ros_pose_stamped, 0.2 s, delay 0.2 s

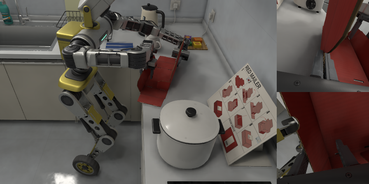R 335 88 46, 0 3 -100, 99 -10 0, 56. L 500 254 55, -9 -96 -26, -99 7 10, 2. Base. Camera 573 -1060 896, -18 74 -64, 97 26 2
right_pose: {position: {x: 0.3352, y: 0.0884, z: 0.0465}, orientation: {x: -0.742, y: -0.670, z: -0.013, w: 0.011}}
right_gripper: {position: 0.0555}
left_pose: {position: {x: 0.4996, y: 0.2539, z: 0.0554}, orientation: {x: 0.562, y: -0.559, z: 0.386, w: 0.472}}
left_gripper: {position: 0.0024}
base: {forward: 0.0000, left: 0.0000, turn_left: 0.000}

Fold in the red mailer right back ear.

right_pose: {position: {x: 0.3356, y: 0.0883, z: 0.0462}, orientation: {x: -0.743, y: -0.669, z: -0.012, w: 0.012}}
right_gripper: {position: 0.0137}
left_pose: {position: {x: 0.4970, y: 0.2510, z: 0.0490}, orientation: {x: 0.564, y: -0.563, z: 0.377, w: 0.473}}
left_gripper: {position: 0.0000}
